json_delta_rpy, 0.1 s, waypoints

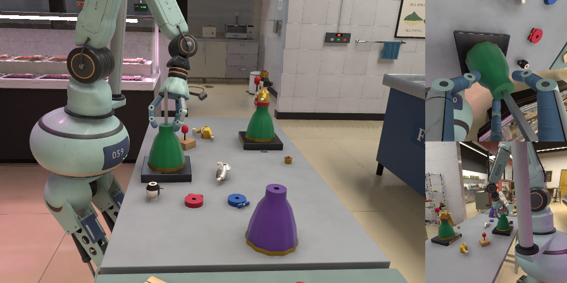R 282 -48 150, 1 -43 -90, 2 -90 43, 64, tips 0 -40 146, 35 20 147, -35 21 147. Base. Camera 774 -981 476, -33 88 -33, 93 36 3

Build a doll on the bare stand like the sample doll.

{"arm": {"position": {"x": 0.0, "y": 0.0, "z": 10.0}, "rotation": {"roll": 0.0, "pitch": -0.1, "yaw": 0.0}, "grip": 0.53, "thumb": {"thumb_x": 0.0, "thumb_y": -7.0, "thumb_z": 0.0}, "index": {"index_x": 5.0, "index_y": 3.0, "index_z": 0.0}, "middle": {"middle_x": -5.0, "middle_y": 2.0, "middle_z": 0.0}}, "base": {"forward": -0.6, "left": -0.1, "turn_left": 0.0}}
